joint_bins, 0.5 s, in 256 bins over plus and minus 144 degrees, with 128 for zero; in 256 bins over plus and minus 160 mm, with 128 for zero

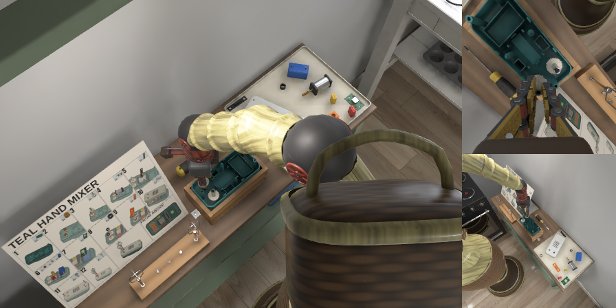R joints -30 8 34 100 0 36 138, 470 250 157, 1 0 -100, -95 31 -1, 9. Torso joints 312. Base. Camera -38 339 1439, 39 -13 -91, -33 -94 -1

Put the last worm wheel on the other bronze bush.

128 129 129 128 128 127 128 12 128 128 128 128
